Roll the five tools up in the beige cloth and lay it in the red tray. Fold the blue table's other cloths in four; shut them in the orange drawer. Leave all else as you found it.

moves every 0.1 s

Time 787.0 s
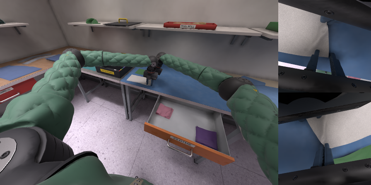C541 R529622441468595501413471540003e610565331 L524624420498600505591504458030e404550384

hold
hold
L500503499501500500496
L499503500501500500492
L498503500
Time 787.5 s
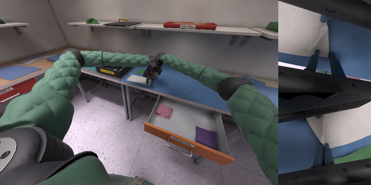C541 R529622441468595501413471540003e610565331 L524624420499600505591503458023e404550384

L497503500500500501494
R500498499 L497503500
L498503500500500500493
L497503501
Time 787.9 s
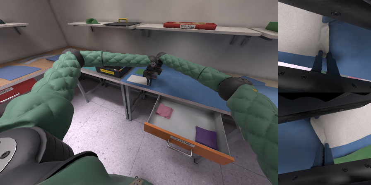C541 R529622441468595500413471541003e610565331 L523624421498600505591504458011e403550384

L498503500500500500497
L498503500
L498503500500500500497
L497503500
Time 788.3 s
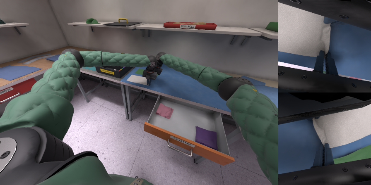C541 R529622441468595500413471540003e610565331 L522624421498600505591503458007e403550384

L497503500
L497503500
L496503501
hold
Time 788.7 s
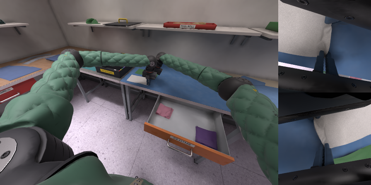C541 R529622441468595500413471541003e610565331 L521624421499600505591503458007e402550383

hold
hold
R500495499499500499500 L498499499502500502500
R500492499498500497500 L497494499503500503500
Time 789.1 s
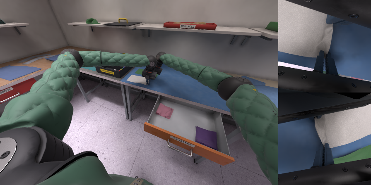C541 R529621441469595499413472541003e609565331 L521623421497600506591505458007e402550383

R499488498497499496500 L497487499505500504500
R499485498496499496500 L497482499506500505500
R499485498496500496500 L498482499506501505500
R500487498497500496500 L499483499505501504500
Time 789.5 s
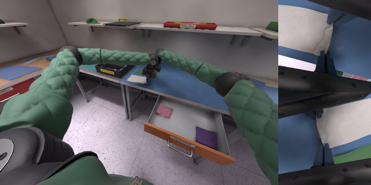C541 R529616441475597494411480542003e605561333 L520617422491599514590513458003e403546383

R500491499498500497500 L500486499504500503500
R500493499498500498500 L500490499503500502500
R500496499 L500495499
hold
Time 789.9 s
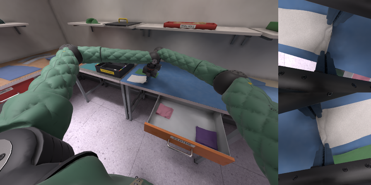C541 R528614441477597492411483542003e602559334 L519614422489598517589517458003e403544383

L500498498
hold
hold
hold
R496490498 L496490499501500500500
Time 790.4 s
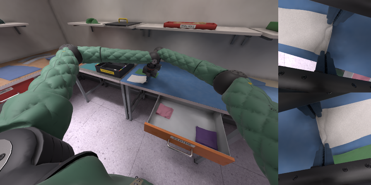C541 R528614441477597492411483542003e602559334 L519614421489598517589517458003e403544383

R491481498501500500500 L491480499
R485472498501499501500 L485469499502500501500
R482467498 L481463498503500501500e488486494
R481464497501500501500 L480460498
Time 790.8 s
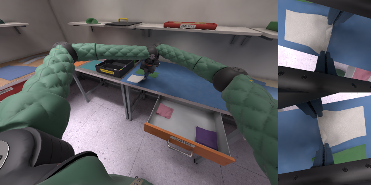C541 R523604441476597492411482541003e600554335 L514603421489597520589519459003e397539381

R483463496e481484506 L482460497501500500500e494495496
R486461495500500500500e481481505 L485459495500500499500e486490493
R489461493498500498500e480481505 L488459493500501498500e487487492
R491460490498500497500e480481505 L490457491499500497500e489488493
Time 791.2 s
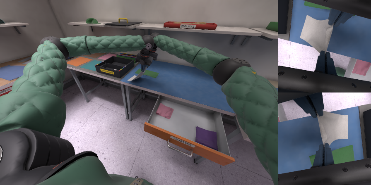C541 R517589439477597492411482542003e597545336 L507587420491597521589517458003e390533376

R491460489498500496500e480481504 L492459489498500497500e491492494
R493461489498500496500e480481504 L493459489498500496500e491492494
R494461488498500496500e481481503 L493461488498500496500e493494495
R499468484498500497500e491486500 L499467484498500497500e496494497
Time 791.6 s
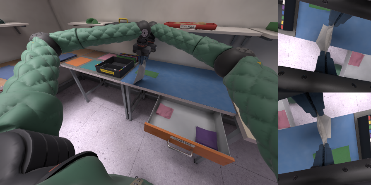C541 R513573435483598489410489542003e593535336 L504570416496598518590511458003e385529373

R505475479499500497500 L505474480498500498500
R514485472499500498500 L513483473499500498500
R519492468 L518492468
R521497465499500500500e531503490 L521497465
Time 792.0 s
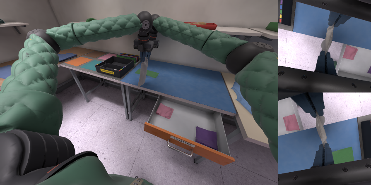C541 R518566425486598488410492542003e603531332 L508563406499599517590508458003e386526373

R522498464499500499500 L522498464499500500500
R522498463 L522498463499500499500e517495507
R522499463 L522498463
R523499463499500500500 L522497463
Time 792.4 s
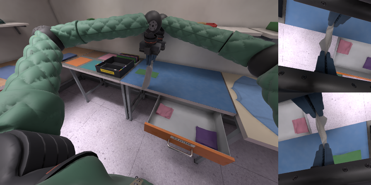C541 R526566410487598488410493542003e620531325 L517563391500599516590507458003e393523376

R523499463499500499500 L523498464499500499500
R522499464e528505484 L522498464
R522499464e528504483 L522499464
R523499464499500500500e528505482 L522498463499500499500
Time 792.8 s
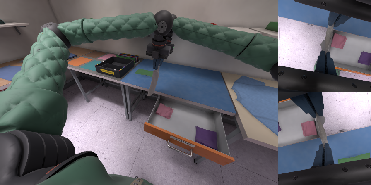C541 R536566395488599488410494542003e634532317 L526563376501599516591506458003e401520379

R524499464498500500500e527505481 L524499464
R525501464498500499500e527506480 L524500465
R526502465e527507479 L525501465499500500500
R525503466498499500500e526509479 L525502466498500499500
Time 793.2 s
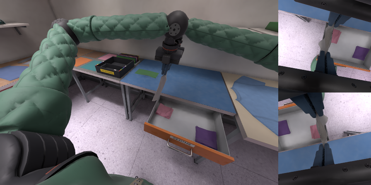C541 R546567381489598486410496543003e646533307 L536563362501599515591505458003e413517382

R525503466498499500500e525508478 L526504466498500499500
R526503466498500499500 L526503466498500499500
R526503467498500499500 L526503467e536497505
R526503467 L525503467498500500500e537496504
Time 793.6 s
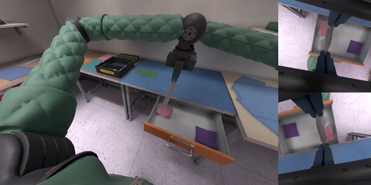C541 R556568368489598484409497542003e657534297 L546565349503599512591503458003e427514384

R526503466498500500500 L526503466
R526503466 L527503466498500499500
R525504467498500499500e521507473 L525503467
R525505467498500499500e521507471 L525504467498500499500
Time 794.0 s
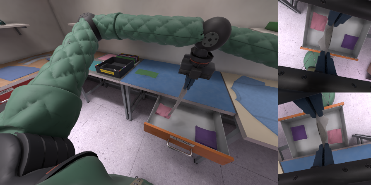C541 R567570354490598482409498542003e667537284 L557567335503599510591502458003e444512385

R525505468498500499500e520509471 L525505468498500499500
R524510470498500499500e517509473 L524510470498500498500
R523515473497500498500 L522515473498500498500
R521521478497500498500 L521521478498500498500
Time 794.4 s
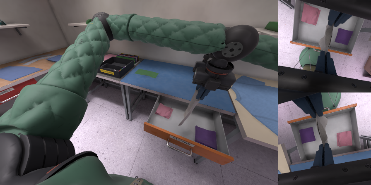C541 R577575342491597479409501542003e675539271 L568572323504600507591499458003e459512385

R520525481497500497500 L520526481498500497500
R518526484498500497500 L518526483498500497500
R516524486498500497500 L516523485498500497500e520519502
R513517488 L512518488498500497500e515515501
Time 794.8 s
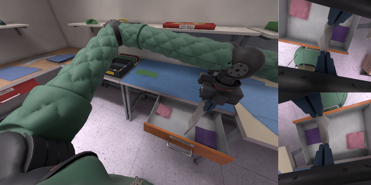C541 R586586335495597476410506542003e680545263 L576583316508600505591495458003e470519385

R508511491499500498500 L508512492
R503505496 L503505496
hold
hold
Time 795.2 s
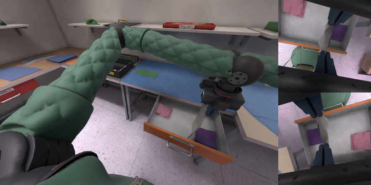C541 R588590333496597475410507542003e681547261 L578587314509600504591493458003e472521385

L499498499
hold
hold
R498498500 L498498500
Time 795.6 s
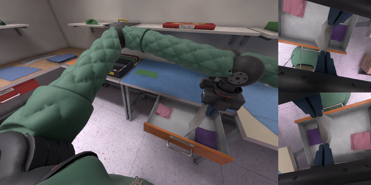C541 R588590333496597475410507542003e681547261 L578586314509600504591493458003e473521385

R497498500 L497498500
hold
hold
hold
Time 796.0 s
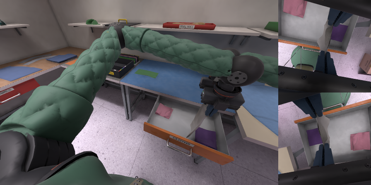C541 R588589333496597475410507542003e681547261 L578586314509600503591493458003e472521385

hold
hold
hold
hold
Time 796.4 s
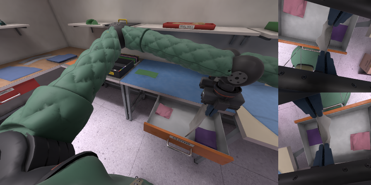C541 R588590333496597475410507542003e681547261 L578586314509600503591493458003e472521385

hold
hold
hold
hold
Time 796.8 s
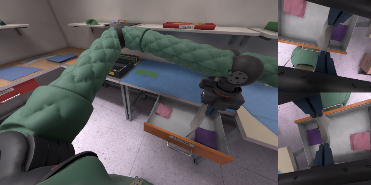C541 R588590333496597475410507542003e681547261 L578586314509600503591493458003e472521385

hold
hold
hold
hold
